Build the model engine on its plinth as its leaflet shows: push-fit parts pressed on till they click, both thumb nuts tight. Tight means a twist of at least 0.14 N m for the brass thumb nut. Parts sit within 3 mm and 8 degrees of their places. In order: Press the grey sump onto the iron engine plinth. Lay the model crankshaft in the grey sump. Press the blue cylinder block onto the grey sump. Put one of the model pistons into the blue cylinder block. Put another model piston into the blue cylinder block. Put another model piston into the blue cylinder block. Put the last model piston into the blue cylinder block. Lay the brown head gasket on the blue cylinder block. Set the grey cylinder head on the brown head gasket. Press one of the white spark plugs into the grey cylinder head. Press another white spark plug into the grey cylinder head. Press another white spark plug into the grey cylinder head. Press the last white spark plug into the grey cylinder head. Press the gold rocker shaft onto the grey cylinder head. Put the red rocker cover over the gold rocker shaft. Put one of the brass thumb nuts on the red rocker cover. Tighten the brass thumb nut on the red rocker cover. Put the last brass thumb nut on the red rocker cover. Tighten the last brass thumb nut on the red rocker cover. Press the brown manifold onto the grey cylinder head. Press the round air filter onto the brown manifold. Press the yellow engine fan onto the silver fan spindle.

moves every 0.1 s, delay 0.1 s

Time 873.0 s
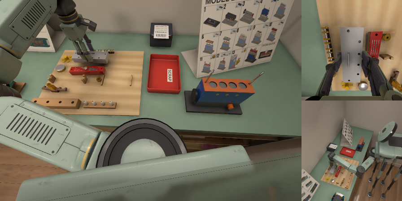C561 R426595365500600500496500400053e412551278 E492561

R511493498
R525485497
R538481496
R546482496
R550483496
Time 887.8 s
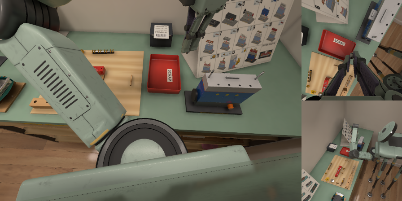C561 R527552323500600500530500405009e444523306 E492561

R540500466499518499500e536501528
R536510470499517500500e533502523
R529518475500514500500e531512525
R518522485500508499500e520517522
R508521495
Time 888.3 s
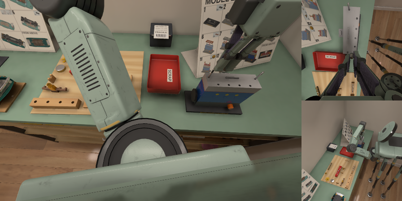C561 R547555306500600501498501400009e463524320 E492561

R502515499
R500509500
R500506501
R500504500
R500502500
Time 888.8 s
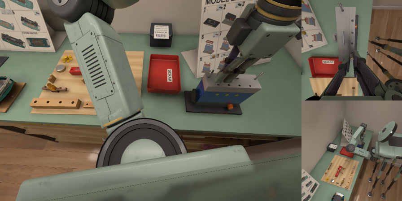C561 R549562305500600500497500400009e464528323 E492561

hold
hold
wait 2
R499501499
R499503499
R500504500
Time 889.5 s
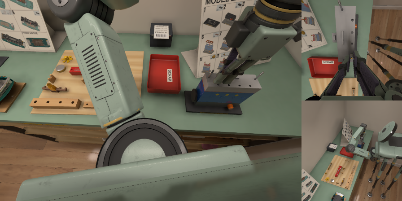C561 R549563305500600500497500400009e464528323 E492561

R500506500499501500500
R500507500
R500506500500500500500
hold
R500503500
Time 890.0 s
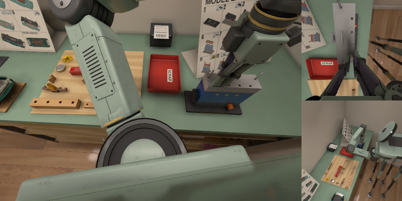C561 R549566305501600499496500400009e464529323 E492561

hold
hold
R500505500
R500508500
R500510500
R500512500
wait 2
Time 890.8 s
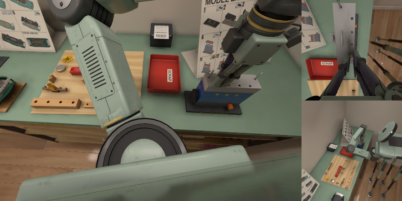C561 R549566305501600500496500400009e463530324 E492561

R500506500
R500503501
R499500500
R499499500
hold
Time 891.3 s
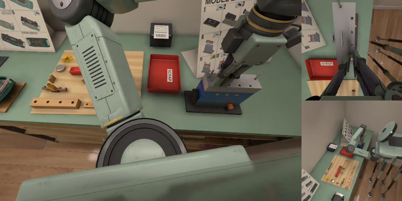C561 R549566305501600500496500400009e463530323 E492561

hold
R500499500
R500499500500500500513
hold
hold
hold
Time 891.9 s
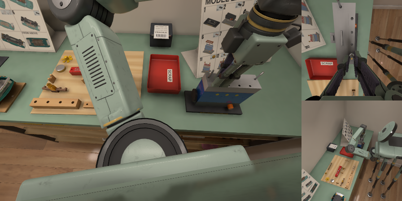C561 R549566305501600500496500400015e463530323 E492561

hold
hold
R500487500
R499473500500499500500
R492468500500494500503
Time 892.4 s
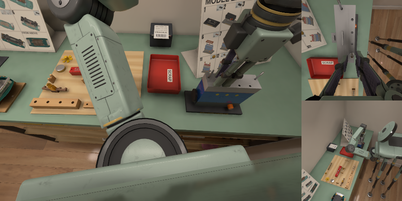C561 R549564305501600500496500400022e463529323 E492561

R483472502500488501500
R470484503500484501500
R459496504500482500500
R453506504500481500500
R452512504500481500500
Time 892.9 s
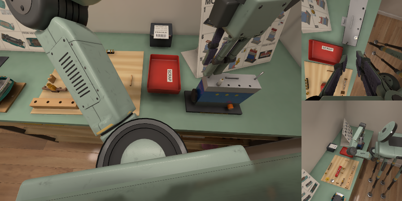C561 R533553306501600500523500403025e452526315 E492561

R455515504500482501500
R456517504500482501500
R455519503500481501500e459518462
R455519503499481501500e460510449
R455519502499481501500e464504438
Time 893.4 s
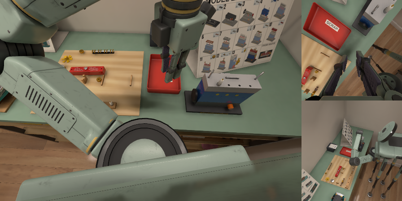C561 R509562308501600500555500417025e428536298 E492561

R456519502500481500500e470508440
R456519501500482500500e476507438
R457519501500482501500e484501437
R455519499500481501500e489503436
R455518499501481500500e493510445
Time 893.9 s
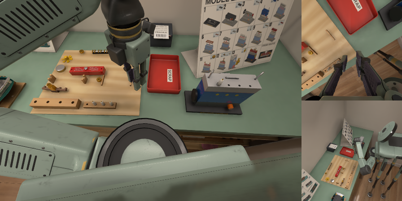C561 R486572308501600500579499438025e413540264 E492561

R456517498500482501500e498505446
R456516497500482501500e501505450
R456515496501481501500e506502452
R454515495500481501500e509499453
R456512493500482501500e509503461
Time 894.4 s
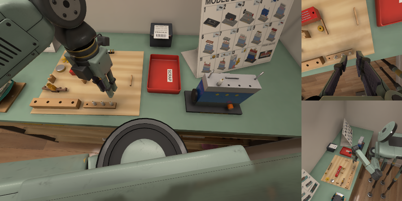C561 R459582306501600500597499474025e412543234 E492561

R460510492500484501500e506508469
R468509493500487501500
R480507495500491501500
R491506498
R497505500
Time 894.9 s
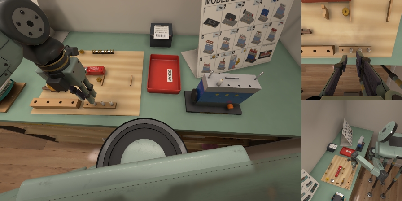C561 R442588303501600500600499498025e416547219 E492561

R500505500
hold
R500502500
hold
hold
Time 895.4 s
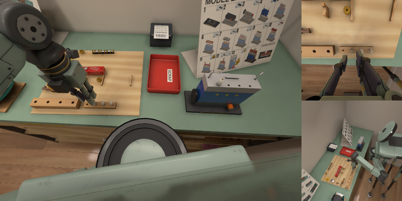C561 R442590303500600500600500498025e416548218 E492561

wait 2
R501496501500510500500e500498500
R501493501500521500500e502493500
R501493504500531500500e499497505
R501495506500537499500e499496506
R498498503500538499500e499500502
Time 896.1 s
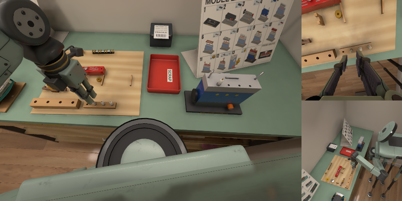C561 R442587303500600500595500470025e416546220 E492561

R495501497500535500500e502499495
R496504497501526500500e502501494
R498506498500517500500
R500506500500509500500
R500504500
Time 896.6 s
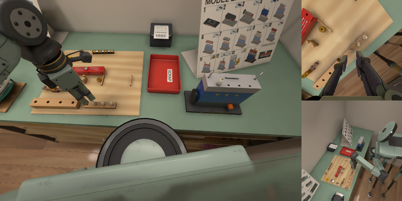C561 R441588303501600500565499424025e416547219 E492561

R500502500
hold
hold
hold
R500513500
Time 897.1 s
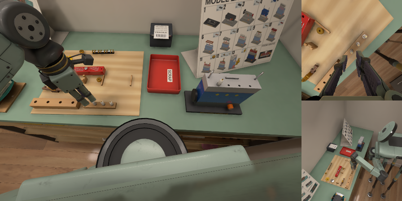C561 R441589303501600500563500422025e415548219 E492561

R500525500
R501525500
R500518500
R500509500
hold
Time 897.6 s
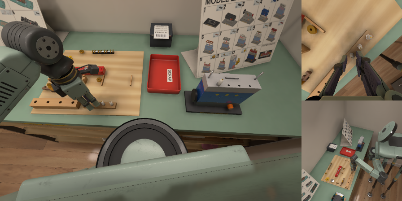C561 R441600303501600500563499422025e414553218 E492561

hold
R500500500500500501475
hold
hold
hold
hold
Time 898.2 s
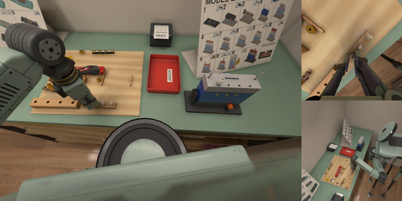C561 R441600303500600500563500422010e414553218 E492561

hold
hold
hold
R500499500
R500492500
